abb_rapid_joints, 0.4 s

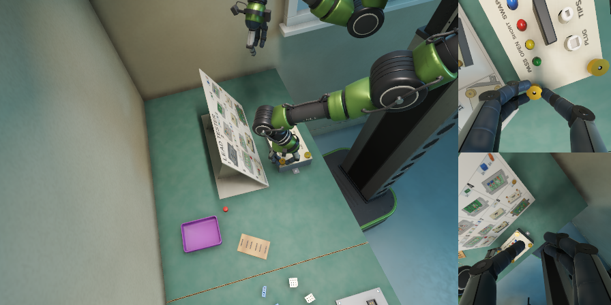R joints 31 -6 129 40 -105 123, 393 -332 347, 0 0 -100, -74 -68 0, 29, tips 0 -24 145, 12 23 146, -12 23 147. L joints -36 29 32 0 -101 -1, 430 -32 65, 0 -1 -100, -80 59 -1, 14, tips 0 18 145, 12 -14 146, -12 -14 146. Torso joints 833. Base. Camera 724 365 926, -13 -51 -85, -92 38 -9
T_ROB_R: MoveAbsJ [31.3,-6.5,129.2,39.8,-105.4,123.1], vmax, fine, tool0;
T_ROB_R: g_MoveTo 29.5;
T_ROB_R: Set_thumb [0.0,-23.9,145.4];
T_ROB_R: Set_index [11.5,22.7,146.5];
T_ROB_R: Set_middle [-11.5,22.6,146.6];
T_ROB_L: MoveAbsJ [-35.9,29.3,32.2,-0.1,-100.9,-0.5], vmax, fine, tool0;
T_ROB_L: g_MoveTo 14.5;
T_ROB_L: Set_thumb [0.0,17.8,145.2];
T_ROB_L: Set_index [11.5,-14.0,146.1];
T_ROB_L: Set_middle [-11.5,-13.6,145.7];
Set_torso [832.8];
Set_base [0.0,0.0,0.0];

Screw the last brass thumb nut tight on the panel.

T_ROB_R: MoveAbsJ [31.4,-6.4,129.2,39.8,-105.4,123.1], vmax, fine, tool0;
T_ROB_R: g_MoveTo 29.4;
T_ROB_R: Set_thumb [0.0,-24.3,145.9];
T_ROB_R: Set_index [11.5,22.6,147.0];
T_ROB_R: Set_middle [-11.5,22.3,146.5];
T_ROB_L: MoveAbsJ [-43.5,20.5,46.8,-31.4,-92.4,-49.0], vmax, fine, tool0;
T_ROB_L: g_MoveTo 0.0;
T_ROB_L: Set_thumb [0.0,0.1,138.5];
T_ROB_L: Set_index [11.5,-1.8,141.3];
T_ROB_L: Set_middle [-11.5,-3.1,141.8];
Set_base [-0.1,-0.2,0.0];
